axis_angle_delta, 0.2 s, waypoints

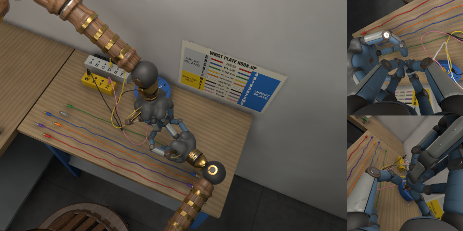R 595 -82 188, 12 97 -18, 99 -13 0, 31, tips 0 -23 163, 129 0 170, 0 28 163, -143 0 160. L 602 -84 218, 0 -19 -98, -61 78 -15, 8, tips 0 15 179, 13 -1 180, 0 -12 179, -14 0 179. Base. Camera 214 -379 1243, 39 23 -89, 59 -81 5

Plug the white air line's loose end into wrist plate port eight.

right position: 0.0 0.0 0.2; rotation: 0.98 -0.20 -0.01 0.5; gripper: 2.6; thumb: 0.0 0.0 0.0; index: 2.4 0.0 -2.0; middle: 0.0 -0.4 0.0; ring: -0.3 0.0 -0.2
left position: 0.0 0.0 -0.3; rotation: -0.99 0.09 0.05 0.3; gripper: 0.0; thumb: 0.0 -1.5 -0.9; index: -2.4 0.0 -1.6; middle: 0.0 2.2 -1.4; ring: 2.3 0.0 -1.5
base: 0.0 0.0 0.0
